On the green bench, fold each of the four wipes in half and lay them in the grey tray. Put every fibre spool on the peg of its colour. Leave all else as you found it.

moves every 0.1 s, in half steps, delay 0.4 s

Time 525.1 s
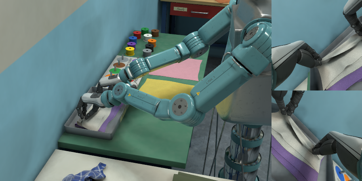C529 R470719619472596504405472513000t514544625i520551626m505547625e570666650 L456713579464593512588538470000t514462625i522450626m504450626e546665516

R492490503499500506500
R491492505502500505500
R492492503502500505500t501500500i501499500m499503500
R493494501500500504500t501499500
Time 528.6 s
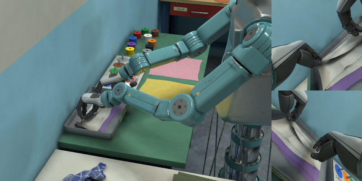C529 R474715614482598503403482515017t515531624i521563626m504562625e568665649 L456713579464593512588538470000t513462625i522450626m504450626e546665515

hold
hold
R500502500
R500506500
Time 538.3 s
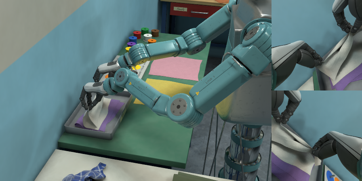C529 R470701616473596504405472515000t517541623i521557625m504557625e568663653 L461701579471595510590530469000t513461625i524453625m504450626e544662510

R524458491e499494513 L524460491497500496500
R532464489499500497500 L532464489497500496500
R537470487 L537470487500500496500
R542478482500500496500 L542476482500500496500
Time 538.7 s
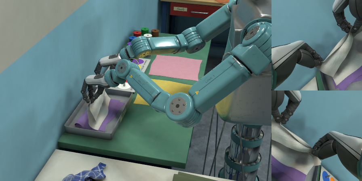C529 R472693616473596504405472515000t517541623i521557625m504557625e567662654 L463692578473596509591529469000t513461625i524453625m504450626e542660508

R543484478500500496500 L543484478498500495500
R544490477498500495500 L544490477
R545498475499500493500 L544498477498500495500
R544504472501500494500 L543504474498500495500
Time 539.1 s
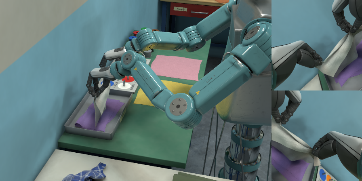C529 R479685614474596504405473515000t517541623i521557625m504557625e568662657 L469685576475597508591526469000t513461625i524453625m504450626e542659503

R544508472501500494500 L545508470498500495500
R544510472 L545510470498500495500
R544512472498500495500e511512492 L544512472498500495500
R544516472498500495500e511512492 L543514474496500494500e518498466
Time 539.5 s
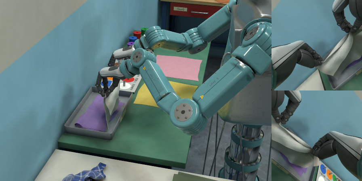C529 R488682609477597503404477515000t517541623i521557625m504557625e570664656 L479682571478597507592523469000t513461625i524453625m504450626e545660497

R542518476500500496500 L542518476498500495500
R542524478500500496500 L542524478498500495500
R541526479500500496500 L542528480
R542530482500500496500 L542530482497500496500
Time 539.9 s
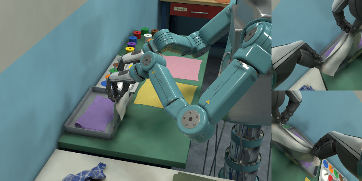C529 R498685603481598503403480515000t517541623i521557625m504557625e573667653 L489684565482598506593519469000t513461625i524453625m504450626e550661490

R541532484500500496500 L541532484498500495500
R541534484498500495500 L540532486
R539534487498500495500 L539534487500500496500
R540534490500500496500 L540536490498500495500
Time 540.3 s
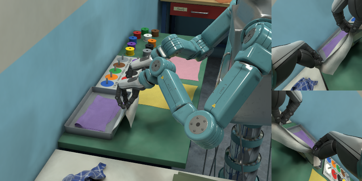C529 R507689598484599502402484515000t517541623i521557625m504557625e576671651 L498689560485599505593516468000t513461625i524453625m504450626e556662484

R541536493500500496500e524512505 L540536490
R541536493500500496500e523510507 L541536493499500497500
R539536492500500496500 L541536493498500495500
R539536492500500496500 L539534492
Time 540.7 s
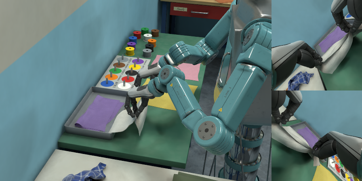C529 R516696595487599501402487515000t517541623i521557625m504557625e582675650 L507696557488599504594513468000t513461625i524453625m504450626e562664479

R541534493 L539534492499500497500
R541534493499500497500 L541536493499500497500
R539534492500500496500 L539534492499500497500
R537530493 L537530493499500497500e519498489
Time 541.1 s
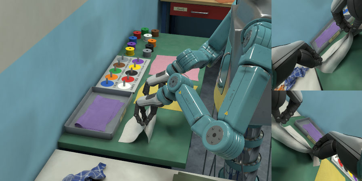C529 R524704593490599501402490515000t517541623i521557625m504557625e588677651 L515704555491600503594510468000t513461625i524453625m504450626e568665477

R534528494499500497500 L534528494499500497500e516498490
R529524494 L529524494499500497500e517502492
R524520496 L527522495
R521518497501500498500 L520516496499500497500
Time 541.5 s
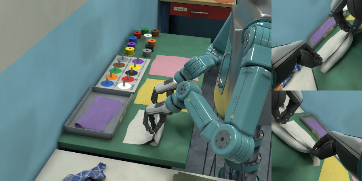C529 R533711591492600501401492515000t517541623i521557625m504557625e594680651 L524711553492600502594508468000t513461625i524453625m504450626e574666475

R517514497 L517514497
R512512497 L512512497
R508508497 L508508497
R504504500
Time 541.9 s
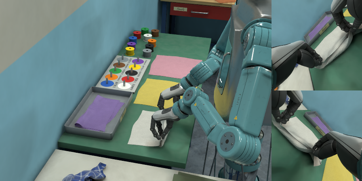C529 R540716590493600501401493515000t517541623i521557625m504557625e599681652 L531716552494600502595506468000t513461625i524453625m504450626e578667473

hold
L500500500
hold
Rt500510496i499492497m500496498 Lt504483494i496508497m501506497
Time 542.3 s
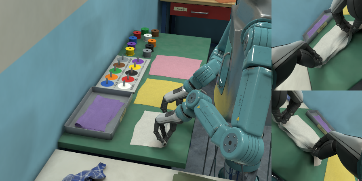C529 R542719589494600501401494515000t517541623i521556625m504557625e601682651 L533719552495600501595505468000t513461625i524453625m504450626e580667472

Rt499500499i500500499m500502499 Lt503495497i498498499m500496498
Rt499488501i500509500m500510500 Lt502509500i499484502m500483501
Rt499484502i500512501m500512501 Lt502514500i500480501m500486500
Rt499486502i500511501m500509501 Lt502515501i499481500m500486500
Ri500505500 Lt501508500i499491499m500494499
Lt500503500
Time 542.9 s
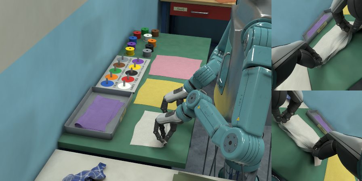C529 R543719589494600501401494515002t516540623i521557624m504558625e601682651 L533719552495600501595505468000t513461624i522450625m504447625e580667472

hold
Li500501500
hold
R500496500 L500496500
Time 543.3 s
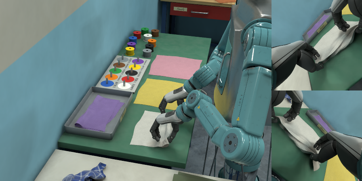C529 R543719589494600501401494515028t515525625i521569625m504569626e601682651 L533719552495600501595505468029t515475625i521431625m504432625e580667472

R500488500 L500488500
R498478499e490496502 L500478500
R497472501498500499500 L497470501
R491474505499502497500 L490472502
R481478511501504498500 L480478506498496499500
R472486518502504496500 L468488507497494496500
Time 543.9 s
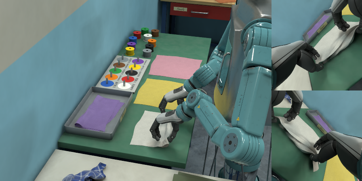C529 R543718590494600501401494515029t515525625i521569625m504569626e601682651 L533718552495600501595505468029t515476625i521432625m504431625e580667472

R463494522502506496500 L460496510497492496500
R459500525502506496500 L456500510497492496500
R458502524502506496500 L454502509496492498500
R458502524503506495500 L454504509496492498500
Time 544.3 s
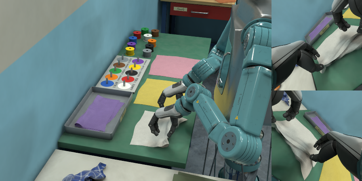C529 R541713591495600501402495517029t515525625i521569625m504569626e598681651 L531712552495600501595505469029t515476625i521432625m504431625e577666473

R459502525502506496500e474490503 L456504510496492498500
R463508522502506496500e478490505 L458510509496494498500
R467520518 L465518508499496497500
R475528510501502498500 L472528507
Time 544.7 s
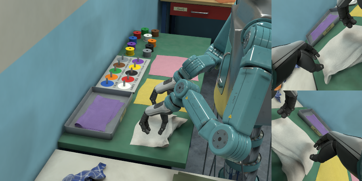C529 R532712596498600502402498521029t515525625i521569625m504569626e594680652 L522712554498600498597502475029t515476625i521432625m504431625e572669479

R481532507500502500500 L479534503500498500500
R485530504 L486532502e495502506
R490526502 L490524502
R493516501 L494514499
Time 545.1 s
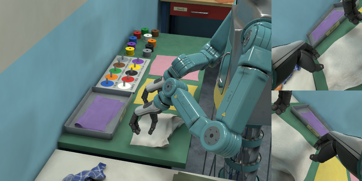C529 R525714600502600503403501524029t515525625i521569625m504569626e590678652 L514714556500600496598500479029t515476625i521432625m504431625e567670485

hold
L500502500
hold
hold
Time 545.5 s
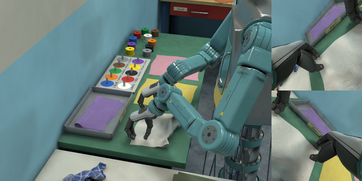C529 R521721601502600504403501525029t515525625i521569625m504569626e589678652 L510720556500600496598499480029t515476625i521432625m504431625e566671487

R502504501 L500504500
R504512500 L500510500
R504516500 L498516499
R502516501 L498516499
R500514500 L500514500t500499500
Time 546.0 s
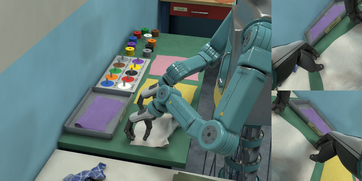C529 R521721601502600503403501525029t515525625i521569625m504569626e589678651 L510721556500600496598500480029t515476625i521432625m504431625e566671487

Li500498501
R500512500i500500501
R502510501 L501512498
Rt501501500 L501510498
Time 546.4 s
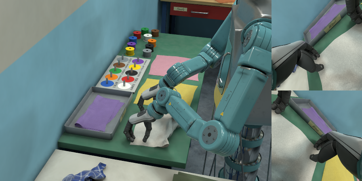C529 R521723601501600503403500525029t515524625i521569625m504569625e590678651 L509723556499600496598500480029t515476625i521433625m504432625e567671487

R502510501 Lt501497499i501497501
Rt501502499
Ri501502500 Li501496501
Rt501502499 Lt501498500
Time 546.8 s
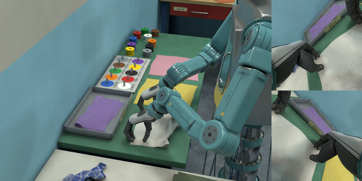C529 R521723601501600503403500526029t515524625i521568625m504569625e590678651 L509723557499600497598500480029t514477625i521433625m504432625e567671487

R503508499
Li500495501
Rt500503501i500497501m500495500 Lt500495500i500504500m500505500
L503510499498500499500
R503510499501500498500t500503500i500496500m500494499 L503510499499500502500i500505500m500505500
Rt500505500i500493500m500494500 Lt500499500i500501500m500505500
Rt500505500i500498500 Lm500505500
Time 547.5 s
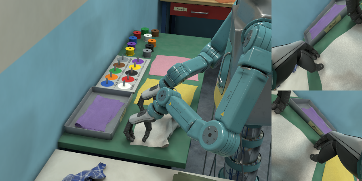C529 R521723601500600503403500526027t515526624i521568625m504569625e590678651 L509723556499600497598501480027t515474624i521433625m504432625e567671487

Rt500505500m500495500 L501512498m500505500
Rt500505500i500499499m500495500 Lm500505500
Rt500505500m500495500 Lm500505500
Rt500506500m500495500 Lm500506500
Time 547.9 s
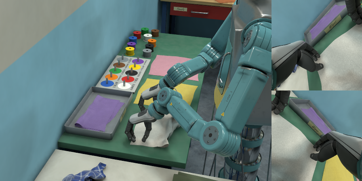C529 R521723601500600504403499526020t515529624i521566626m504562625e590678651 L509723557497600497598502480022t515473625i521434626m504438625e567672487

Rt500506500m500495500 Lm500506500
R502512501t500502499m500495499 L501514498m500506500
Rm500494500 Lm500506500
Rt500508498i500496499m500499499 Lt501491498i500505498m500502498
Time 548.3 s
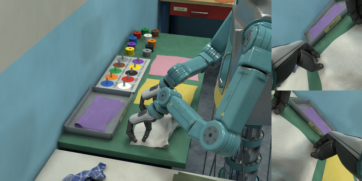C529 R521723601500600504403499526012t515534625i521567626m504555626e590678651 L509723557498600497598502480019t515473625i521434626m504445626e567671487

R502514501t501515496i500492498m500499498 Lt502484496i500510497m501504497
Rt502521494i500489497m500498498 Lt502478494i500512497m501505496
Rt502520493i500488497
Rm500497498 Li500503499m500502499
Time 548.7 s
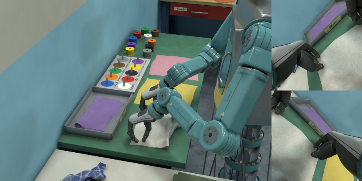C529 R521723601500600503403499526008t515534625i521566626m504548625e590678651 L509723557497600497598502480017t515475625i521435625m504450626e567672487

Rm500497498 Li500501500m500502500
Rt498493505i500503501m500499502 Li500501500
Rt498492504m500499502 Lt502489497
Rt498495503 Li500502500m500503499
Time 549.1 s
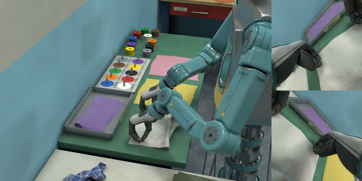C529 R521723601500600504403499526000t517552620i521563625m504548624e590678651 L510724557499600496598501480000t514463622i521447622m505455622e567672487

Rt499499499i500497499 Lt502489497m500504499
R497502501500500500500t500506497i500493498m500498498 L497502501500500500500t502489497i500502500
Rt500511494i499489497m500496497 Lt502488496i499502499
Rt500511495i499490497 Lt501489497i499503499
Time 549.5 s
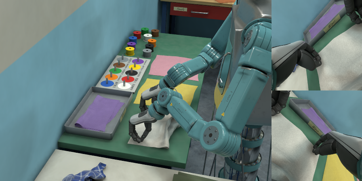C529 R521723601499600504403499526000t517548624i521564625m504546625e590678651 L510724557498600496598501480000t515462622i521448622m504455623e567672487

Rt500509496
Rm501498499 Li500504499
Lt501491496i500505498
R498498499t500508496i500492498 L498500499t501491496
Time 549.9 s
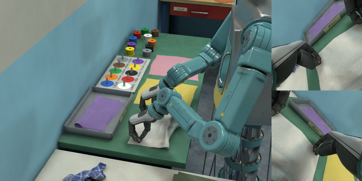C529 R520723601499600503403498526000t517551622i521561624m504545623e591679651 L510724557499600496598501480000t516458622i521448623m504457623e567672487

R500490500t500501499i500494499m500503500 L500492500t501496498i500502499m500497500
R501486498t499491501i500495500m500510501 L500486500t500504501i500497501m499490501
R503488499501500498500t498480503i500502501m500515503 L501486498500498500500t499514502i500489502m500481502
R505492498t499477502i500509500m500517502 L502490496500496500500t499519503i500484502m499481503
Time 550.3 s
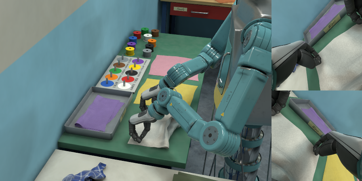C529 R521723601499600504403499526000t517552622i521561624m505544623e591679651 L510724557498600496598501480000t516457622i521448623m504457623e568672487

R507496499t499476502i500515501m500517501 L502494496t500520502i500482501m501478501
R507498499t500479500i500517500m500516500 L502496496t500519500i500482500m501484500
R507500499t500481500i500517500m500517500 L504498497t500517500i500484500m501483500
R507500499m500516500 L504500497m500488500
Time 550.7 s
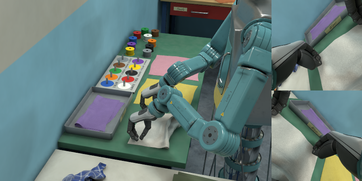C529 R521721601500600504403499526004t516539624i521560625m505556625e590678651 L510721556498600497598501481008t515465623i521440625m503443625e567671487

R507500499 Lt500506500
R507500499 L501502498
R507502499 L502502496
R507504499 L504502497
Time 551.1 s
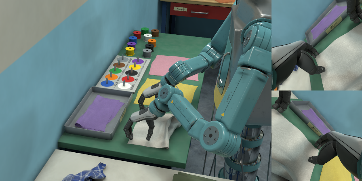C529 R523720601500600504403499526051t515513624i521582625m504577625e591679651 L511720556498600496598501481054t515488625i521418626m504420626e568671486

R507504499 L504502497
R507502499 L504504497
R505502498
R505504498 L501502498
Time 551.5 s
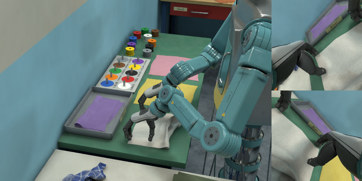C529 R524720600500600504403499526061t515509624i521585625m504585625e592679651 L511721555498600496598501481061t515491625i521415626m504415626e568671486

R503504499 L501502498
L500504500
R499502502
R500502500 L500502500
